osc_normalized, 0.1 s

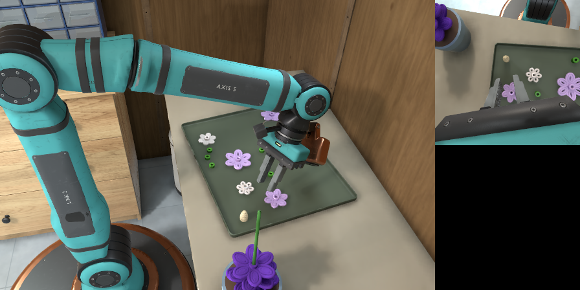R 471 -125 94, -40 -13 -91, -27 96 -1, 25. Camera 129 -660 785, 28 68 -67, 93 -38 -1

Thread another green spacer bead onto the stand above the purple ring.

[0.048, 0.114, -0.055, 0.000, 0.000, 0.000, 0.57]
